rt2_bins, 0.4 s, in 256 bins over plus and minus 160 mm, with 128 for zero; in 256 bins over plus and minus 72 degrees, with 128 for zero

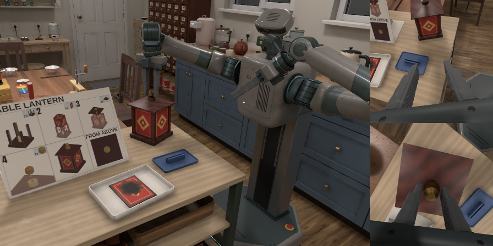R 565 -213 213, 0 0 -100, -44 90 0, 37. L 417 163 305, 26 -67 -69, -93 -36 1, 50. Base. Camera 1144 849 626, -53 -74 -42, -82 57 4

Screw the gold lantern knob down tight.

0 128 128 128 128 128 79 213 128 128 128 128 128 128 156 128 128 128
